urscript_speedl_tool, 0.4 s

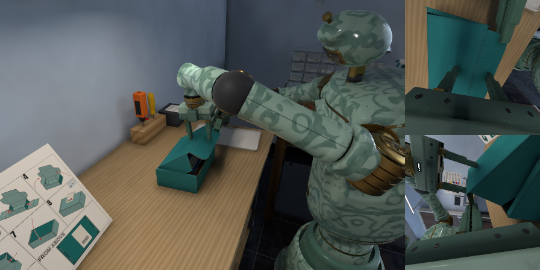R 48 441 814, -15 7 -99, -38 92 12, 2. L -14 428 746, 11 99 -3, 95 -11 -30, 59. Base. Camera 576, -1 49 87, 100 1 0

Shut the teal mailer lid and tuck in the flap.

speedl(in_tool([0.000, -0.003, -0.003, 0.02, 0.00, 0.10]), a=5) # right
rq_move(177) # right
speedl(in_tool([0.001, 0.000, 0.000, 0.03, -0.01, 0.00]), a=5) # left
rq_move(111) # left
set_base([0.000, 0.000, 0.000])
